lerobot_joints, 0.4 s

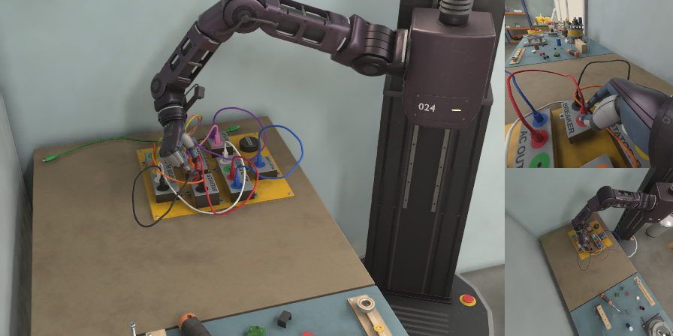R joints 144 56 122 81 -117 -70 -91, 314 -514 65, 11 60 -79, 98 -20 -2, 2, tips 13 28 104, 13 48 105, 5 38 53, -9 36 47, -18 35 42. Torso joints 574. Base. Camera 1415 -100 829, -81 -21 -55, -24 97 -1
{"j1.pos": 144.3, "j2.pos": 56.3, "j3.pos": 122.1, "j4.pos": 81.3, "j5.pos": -117.1, "j6.pos": -69.5, "j7.pos": -90.8, "grip.pos": 2, "thumb_x.pos": 12.8, "thumb_y.pos": 28.4, "thumb_z.pos": 104.0, "index_x.pos": 13.3, "index_y.pos": 47.9, "index_z.pos": 105.3, "middle_x.pos": 5.3, "middle_y.pos": 37.7, "middle_z.pos": 52.5, "ring_x.pos": -8.8, "ring_y.pos": 35.7, "ring_z.pos": 46.8, "little_x.pos": -18.3, "little_y.pos": 35.4, "little_z.pos": 42.4, "t1.pos": 574.2, "forward.pos": 0.0, "left.pos": 0.0, "turn_left.pos": 0.0}

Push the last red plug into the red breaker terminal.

{"j1.pos": 144.0, "j2.pos": 57.0, "j3.pos": 122.7, "j4.pos": 81.5, "j5.pos": -116.7, "j6.pos": -69.2, "j7.pos": -91.0, "grip.pos": 0, "thumb_x.pos": 13.4, "thumb_y.pos": 37.6, "thumb_z.pos": 101.0, "index_x.pos": 15.4, "index_y.pos": 37.6, "index_z.pos": 102.3, "middle_x.pos": 5.3, "middle_y.pos": 37.8, "middle_z.pos": 52.5, "ring_x.pos": -9.0, "ring_y.pos": 35.9, "ring_z.pos": 46.6, "little_x.pos": -18.0, "little_y.pos": 35.4, "little_z.pos": 42.3, "t1.pos": 574.2, "forward.pos": 0.0, "left.pos": 0.0, "turn_left.pos": 0.0}
